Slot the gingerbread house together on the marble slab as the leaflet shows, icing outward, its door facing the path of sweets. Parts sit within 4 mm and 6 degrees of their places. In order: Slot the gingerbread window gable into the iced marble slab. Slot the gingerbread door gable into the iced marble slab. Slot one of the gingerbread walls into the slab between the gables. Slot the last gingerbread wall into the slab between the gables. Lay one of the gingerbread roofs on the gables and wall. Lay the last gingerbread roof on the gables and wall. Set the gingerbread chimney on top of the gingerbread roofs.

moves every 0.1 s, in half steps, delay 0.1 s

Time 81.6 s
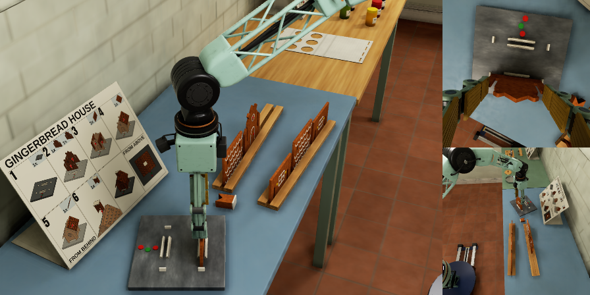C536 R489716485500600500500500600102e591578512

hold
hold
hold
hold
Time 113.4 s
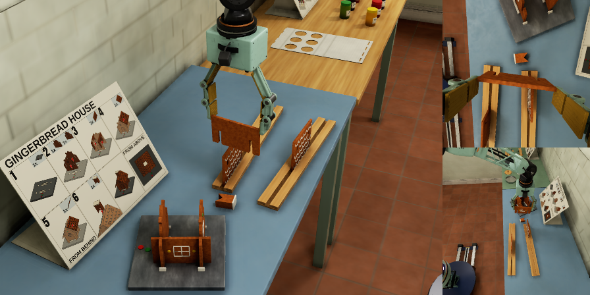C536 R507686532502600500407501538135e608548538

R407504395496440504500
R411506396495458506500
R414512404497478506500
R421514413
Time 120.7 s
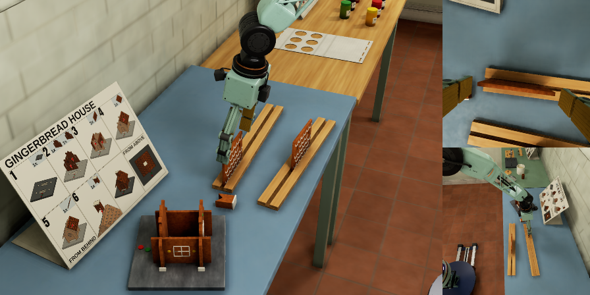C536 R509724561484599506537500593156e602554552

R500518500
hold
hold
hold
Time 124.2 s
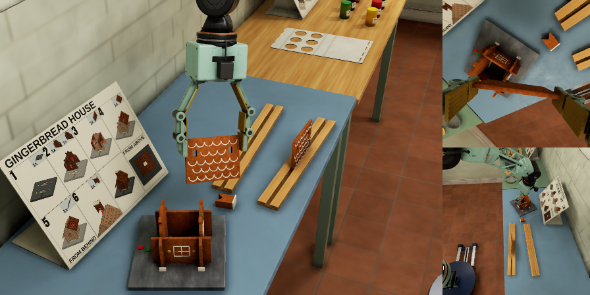C536 R494687503497592462595514528135e601555541

R447534377459546468500
R446554383468534477500
R445570397479518488500
R447574415
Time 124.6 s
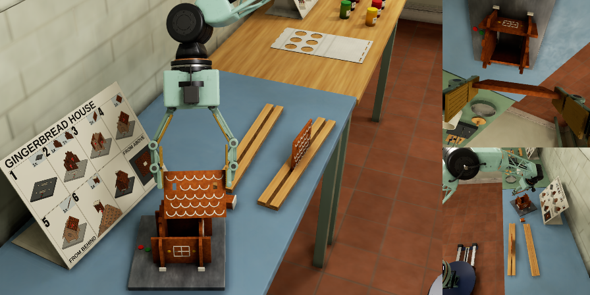C536 R483698477503583445600497502135e588575535

R458560448492502503500
R474544476
R488526501
R495518510
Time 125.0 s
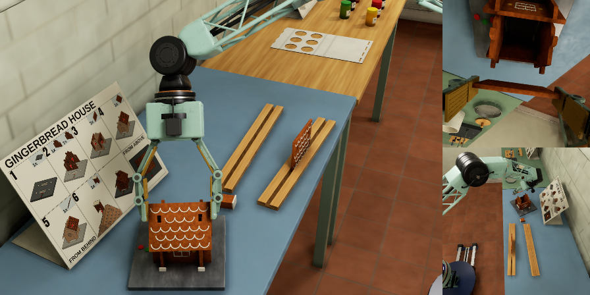C536 R478706472503582443600498502135e582587532

R499510510
hold
hold
hold
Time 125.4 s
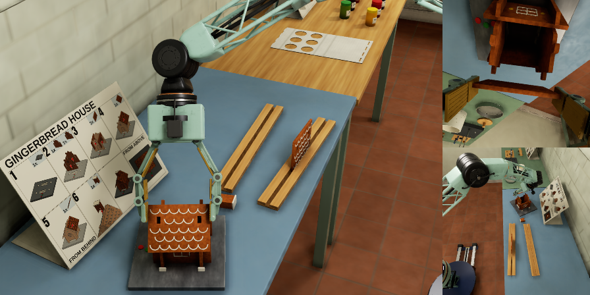C536 R478707473501582442600499501135e582586533

R500504504
R501506508
R501508512
R501508510
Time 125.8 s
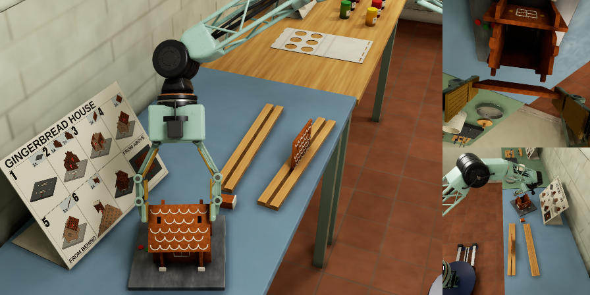C536 R478708475501582442600499501135e582587534

R499510510
R499510508
R499508508
R501508508
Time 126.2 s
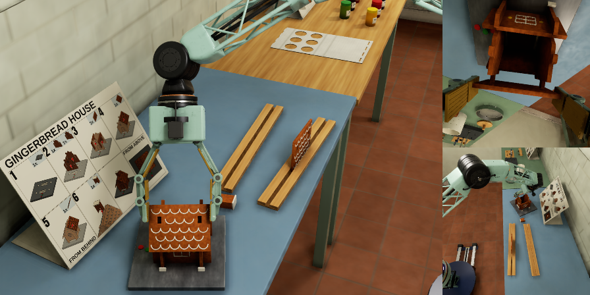C536 R478710476501582442600499501135e582588535

hold
hold
hold
hold
hold
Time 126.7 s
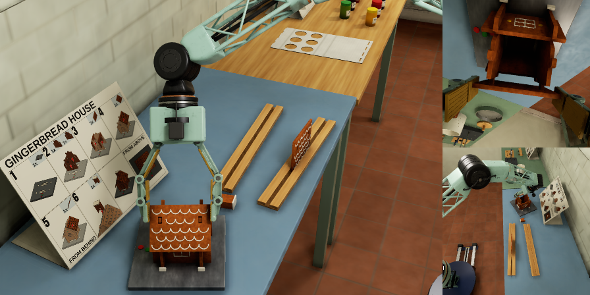C536 R478711477501582442600499501135e582588535

R500502502
R500504504
R499506508
R499506508
R499506508
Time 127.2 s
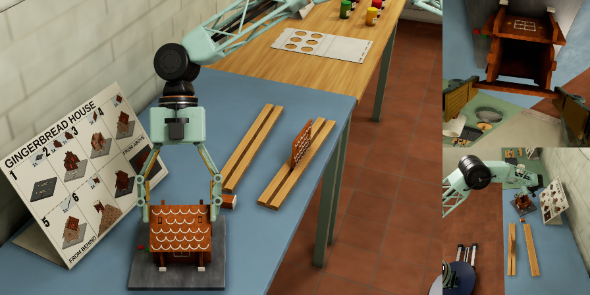C536 R478712478501582442600499501135e581588536

R499506506
hold
hold
R500500500500500500520
hold
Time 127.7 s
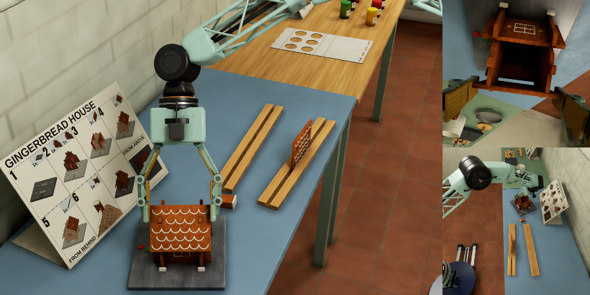C536 R478713479501582442600499501135e581589536

hold
R500500500
hold
hold
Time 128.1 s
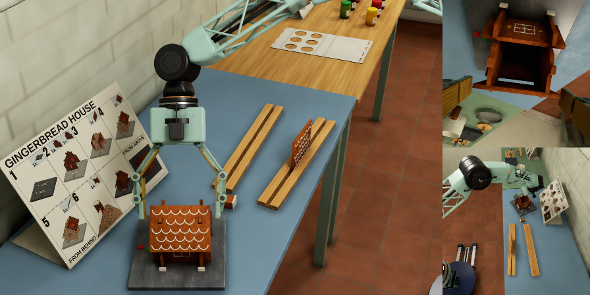C536 R478713479501582442600499501156e581589536

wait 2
R500490500
R502478502
R505452507502500502500
R513434513506496505500
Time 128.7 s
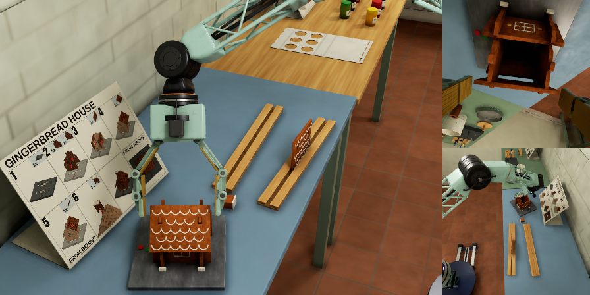C536 R478708479501582442600500501156e583585536

R531426535519480512500
R549436557534464519500
R558450565548448524500
R559464563558438525500
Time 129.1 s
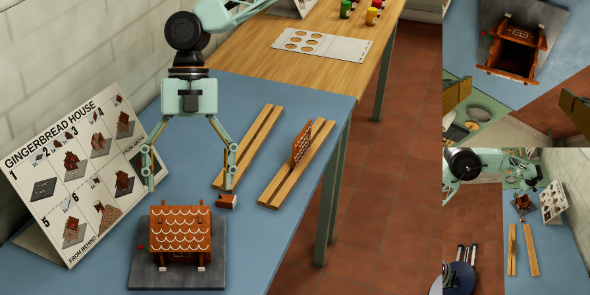C536 R487695489499591459596512524156e593567535

R555476559564430522500
R553482559565428518500
R551484561563426514500
R551488561563424510500
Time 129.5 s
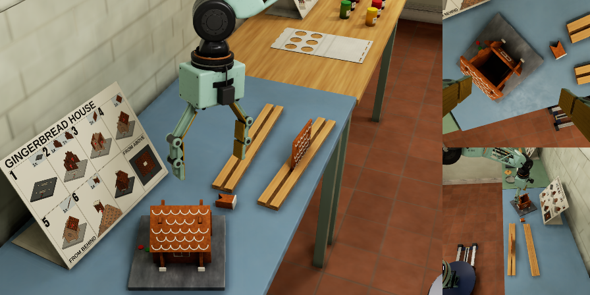C536 R498691504493600499565505575156e605553525

R551490561562424504500
R551494559562424500500
R551496559561422495500
R549498557559422491500
